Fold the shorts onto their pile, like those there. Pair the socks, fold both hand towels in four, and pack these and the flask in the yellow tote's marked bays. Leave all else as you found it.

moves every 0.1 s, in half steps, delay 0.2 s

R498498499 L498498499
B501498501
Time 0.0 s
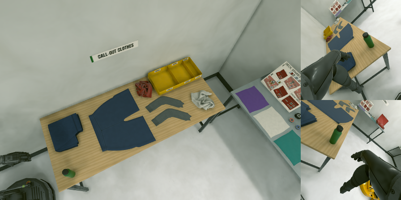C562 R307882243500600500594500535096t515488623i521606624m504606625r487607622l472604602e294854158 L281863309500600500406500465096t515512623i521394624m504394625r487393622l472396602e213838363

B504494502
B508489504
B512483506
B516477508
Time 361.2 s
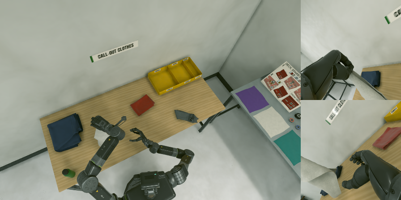C562 R472891372400506497497494600070t515505624i521589625m504590625r487590622l473589609e593911333 L424798365455585529571553454000t513448619i517443625m504440625r488447622l473444609e424788273

R453490531519476508500t500499500i500498500m500498500r500498500l499502499
R453490531520476506500t500503500i500497500m500499500r500495500l499499499
R453490531520476506500t501514498i500492499m500495499l499500499
R453490531518476505500t500503500i500495500m500495500r500496500l499502498
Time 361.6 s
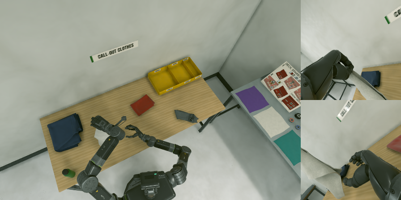C562 R463890378402502481480480596058t515512625i521583625m504586625r487585622l473584611e585908340 L424798365455585529571553454000t513448619i517443625m504440625r488447622l473444609e424788273

R451492530517476507500m500495500r500497500
R453490531519476508500t499500500i500499500m500500501r500495500l500501498
R455490528517478507500t501511499i500495500m500499500l500495499
R460490524517480504500t500501500i500497500m500495500r500497500l500496500e434480523
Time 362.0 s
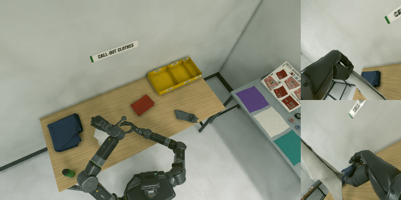C562 R453889384407502463465466587048t515516624i521578625m504580625r487580622l472584609e573904348 L424798365455585529571553454000t513448619i517443625m504440625r488447622l473444609e424788273

R468492519512484503500l500496500e441484516
R477494513509488504500
R487496506t500498500i500501500
hold
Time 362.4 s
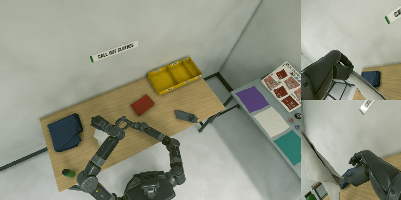C562 R444887389413503450454455577042t515519624i521575625m504576625r487576622l473579609e561901352 L424798365456585529571553454000t513448619i517443625m504440625r488447622l473444609e424788272

hold
hold
R501498498
hold
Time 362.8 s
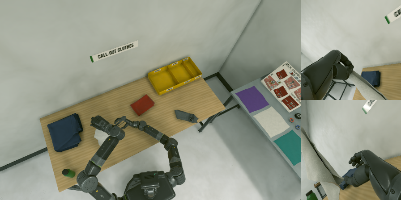C562 R444887389414503450454454576043t515518624i521575625m504576625r487576622l473578609e560900352 L424798365456585529571553454000t513448619i517443625m504440625r488447622l473444609e424788272

R503498499
hold
hold
hold
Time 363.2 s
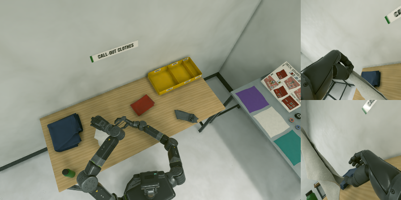C562 R444887390414503450454455576043t515518624i521575625m504576625r487576622l473578609e560900352 L424798365456585529571553454000t513448619i517443625m504440625r488447622l473444609e424788272

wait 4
R494498494
R488498489
R479500484
R473500482
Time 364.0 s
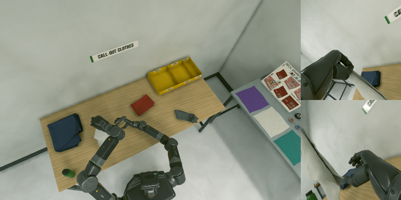C562 R443887389414503450454455576043t515518624i521575625m504576625r487576622l473578609e559900352 L424798365456585529571553454000t513448619i517443625m504440625r488447622l473444609e424788272

R472500481
R470498480
R471500478
R471500478
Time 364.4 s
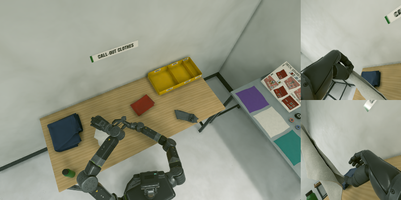C562 R436888385414503450454455576043t515518624i521575625m504576625r487576622l473578609e555901351 L424798365456585529571553454000t513448619i517443625m504440625r488447622l473444609e424788272

R472500481
R472498481
R478498483
R484498487
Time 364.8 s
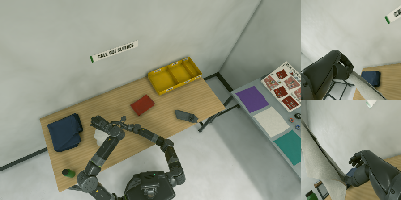C562 R431888381414503450454455576043t515518624i521575625m504576625r487576622l473578609e550902350 L424798365456585529571553454000t513448619i517443625m504440625r488447622l473444609e424788272

R494500494
R499498497
hold
hold
